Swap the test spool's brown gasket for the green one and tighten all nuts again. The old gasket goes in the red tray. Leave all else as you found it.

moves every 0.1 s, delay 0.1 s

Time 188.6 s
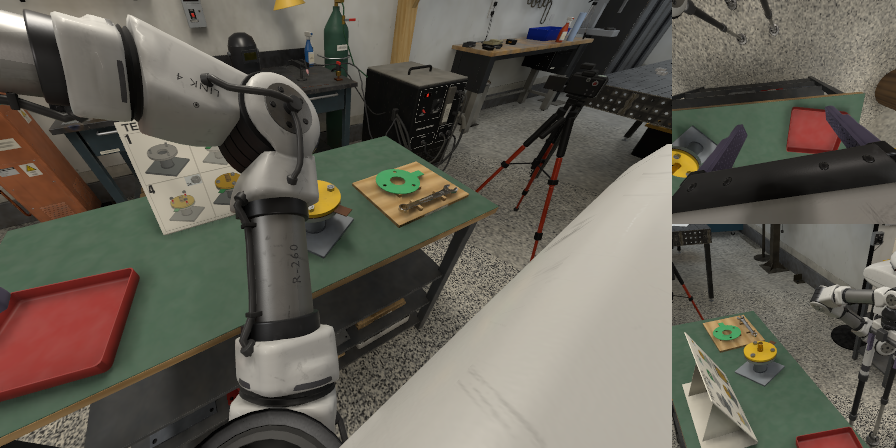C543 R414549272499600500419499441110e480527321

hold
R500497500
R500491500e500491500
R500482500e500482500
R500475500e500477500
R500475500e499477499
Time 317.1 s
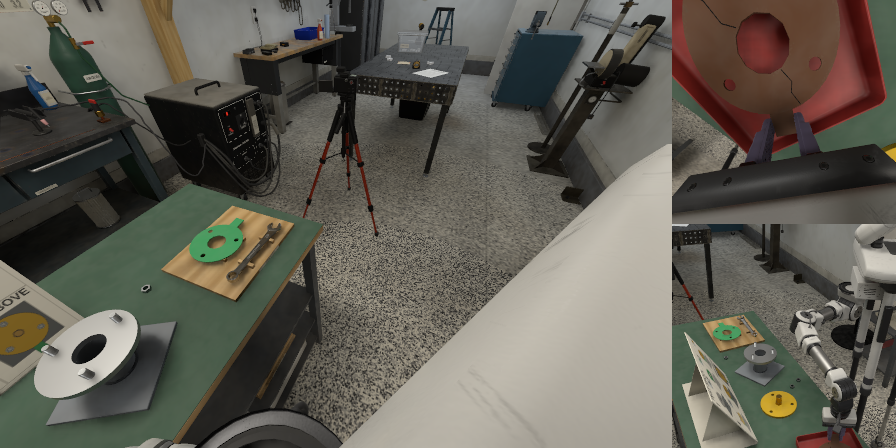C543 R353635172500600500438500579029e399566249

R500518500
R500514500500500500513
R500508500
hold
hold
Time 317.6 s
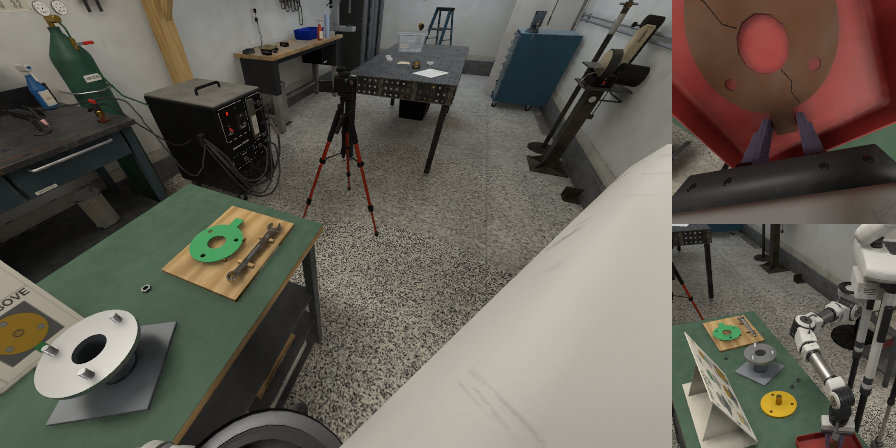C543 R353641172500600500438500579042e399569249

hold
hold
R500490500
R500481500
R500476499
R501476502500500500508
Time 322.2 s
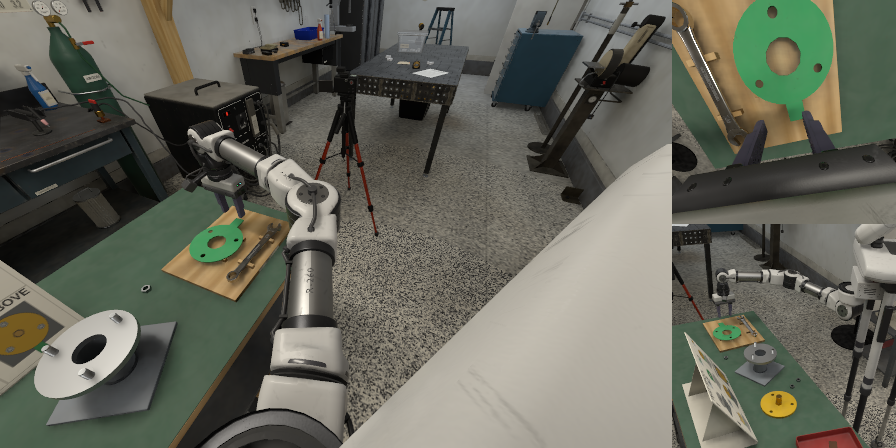C543 R421622396500600499408500539050e489570337

R500500500
hold
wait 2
R496508505500499500500
R493517510500498500500
R492523512500498500500
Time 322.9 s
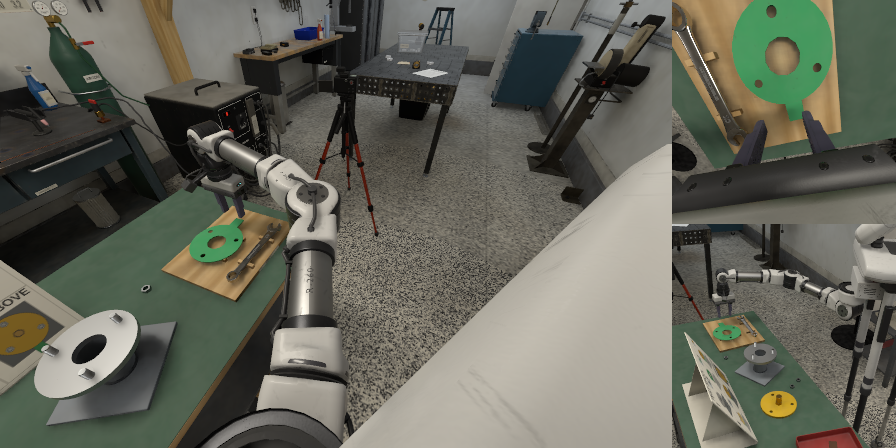C543 R420624398500600500408500539050e486571337

R493524511
R496521507
R498518503
R500515500
R500512500
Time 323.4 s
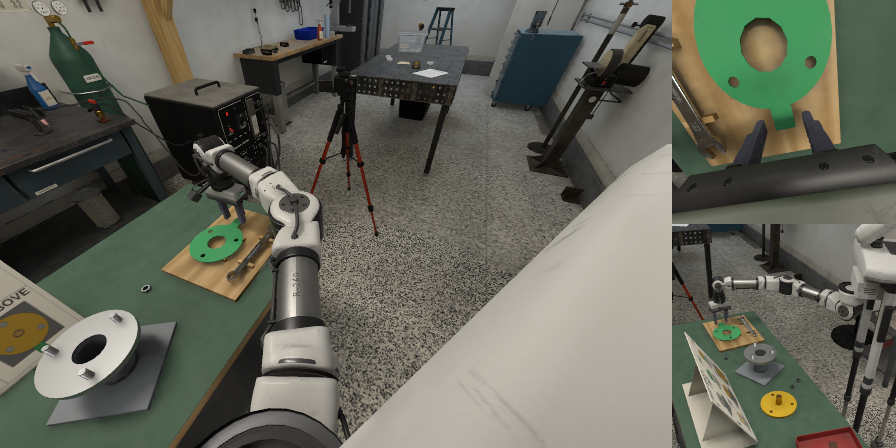C543 R418635401500600500407500537050e481577337

R500506500
hold
hold
R500500500500499500460
R500500500500499500460
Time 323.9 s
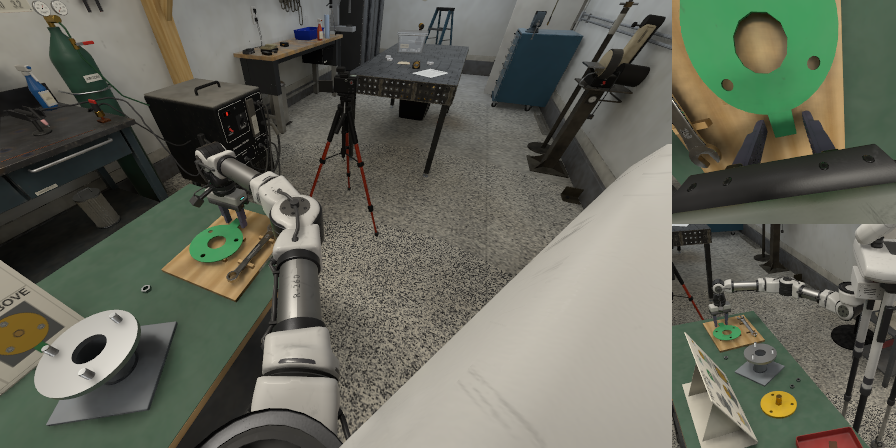C543 R418638401500600500407500537050e481577337

R500500500500500500460
R500500500500500500460
hold
hold
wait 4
R500490500
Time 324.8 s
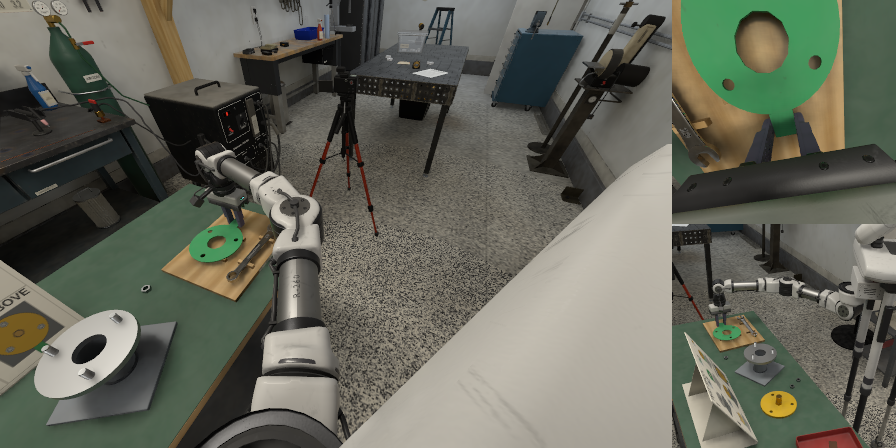C543 R418638401500600500407500537029e481577337

R500480497500501500500
R499473484500505500500
R498472469500509500500
R497474457500513500500
R496476451499515500500
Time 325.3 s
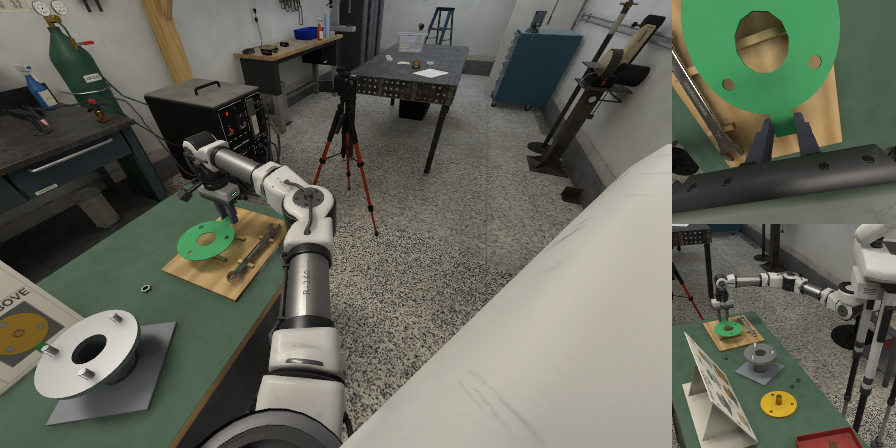C543 R417625390500600501412499548029e491571337

R496477448499515500500e524492498
R496477447499515500500e521491497
R496477447499516500500
R495477447499516500500
R495478446499516500500
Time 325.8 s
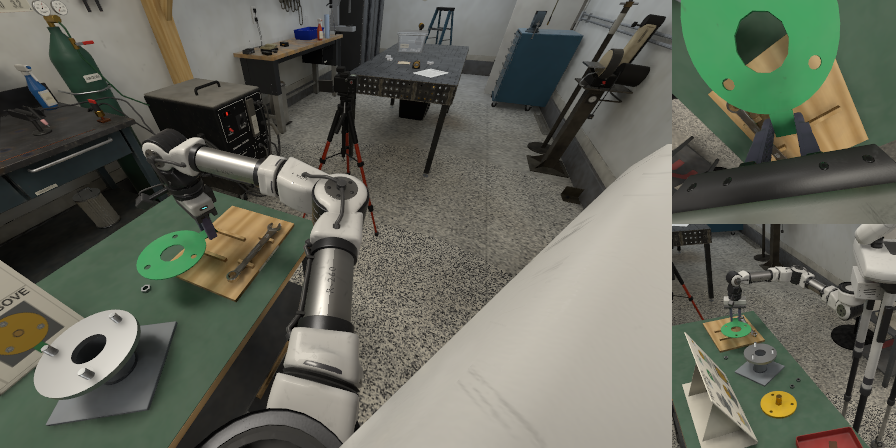C543 R415613363500600501429499570029e501564335

R496481446499516500500
R495487445499516500500
R495493444499517500500
R494497443499517500500
R495498443499517500500
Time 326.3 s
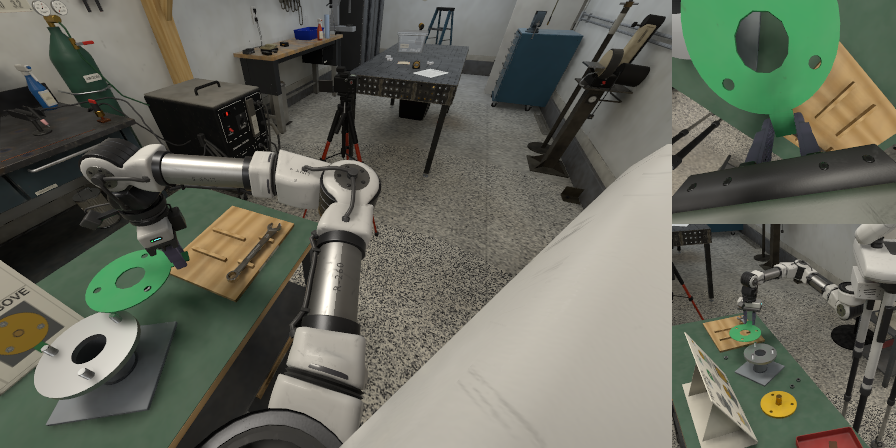C543 R413608334500600501453499588029e503558334

R495499443499517500500
R494499443499517500500
R494500446499516500500
R495501452499514500500
R497506466499510500500
